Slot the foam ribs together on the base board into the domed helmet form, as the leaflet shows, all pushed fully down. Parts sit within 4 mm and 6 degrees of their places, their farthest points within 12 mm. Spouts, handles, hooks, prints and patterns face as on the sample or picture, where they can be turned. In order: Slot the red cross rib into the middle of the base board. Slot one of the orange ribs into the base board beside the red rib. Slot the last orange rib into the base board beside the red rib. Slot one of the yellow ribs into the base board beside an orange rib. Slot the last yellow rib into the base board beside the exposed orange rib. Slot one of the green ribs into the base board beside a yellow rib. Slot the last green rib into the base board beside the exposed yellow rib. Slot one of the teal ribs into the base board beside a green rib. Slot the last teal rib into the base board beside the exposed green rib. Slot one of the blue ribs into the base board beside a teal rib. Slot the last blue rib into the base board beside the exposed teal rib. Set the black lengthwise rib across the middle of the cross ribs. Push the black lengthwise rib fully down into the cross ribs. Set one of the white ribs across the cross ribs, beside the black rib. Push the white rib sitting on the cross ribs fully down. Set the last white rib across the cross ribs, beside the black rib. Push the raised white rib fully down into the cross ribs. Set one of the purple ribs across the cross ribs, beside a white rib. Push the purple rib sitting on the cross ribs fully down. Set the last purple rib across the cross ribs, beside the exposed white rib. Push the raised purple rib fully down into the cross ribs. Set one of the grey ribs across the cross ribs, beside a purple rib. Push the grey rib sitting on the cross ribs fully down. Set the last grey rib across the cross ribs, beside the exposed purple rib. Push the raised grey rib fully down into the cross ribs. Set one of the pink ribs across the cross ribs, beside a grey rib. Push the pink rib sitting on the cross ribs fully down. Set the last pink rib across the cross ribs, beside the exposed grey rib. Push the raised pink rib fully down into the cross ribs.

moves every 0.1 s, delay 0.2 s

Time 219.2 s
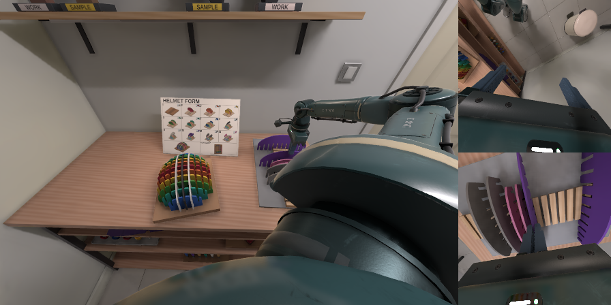C541 R569618388498600500504500600003e597538322 L400535212499600500429499429110e399516145 E455541

R477464501
R468461502
R463460502499501500500
R463461502
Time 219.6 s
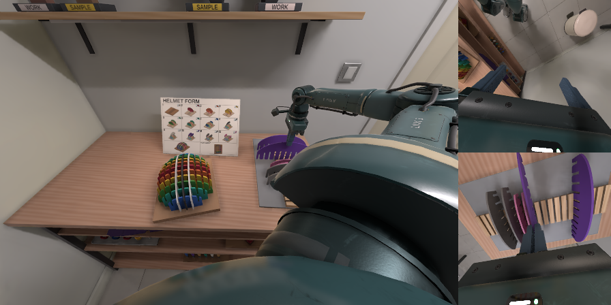C541 R560604388499600500504500600003e596538322 L400535212499600500429499429110e399516145 E455541

R462466500500500501500
R463473498500499501500
R466481495500494500500
R471489494500489500500
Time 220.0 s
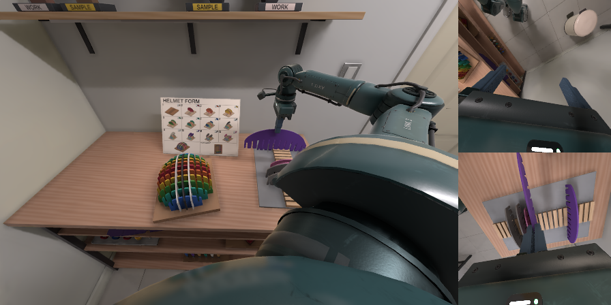C541 R545589388498600500504501600003e591540328 L400535212499600500429499429110e399516145 E455541

R473495493500484500500
R474498492500482500500
R474499492500482500500
R474499492499482500500
